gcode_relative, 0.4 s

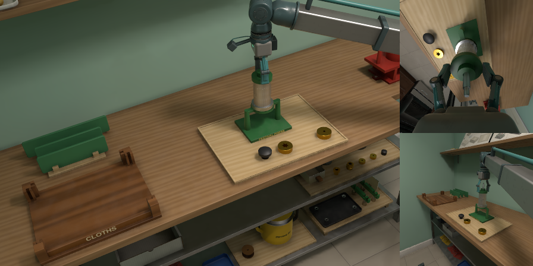R 797 -464 226, 0 0 -100, -29 -96 0, 67. Camera 1422 634 1035, -26 -73 -63, -91 41 -10

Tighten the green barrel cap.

G91 G1 X-0.1 Y-0.2 Z0.1 A0.0 B0.0 C1.0 S81.2
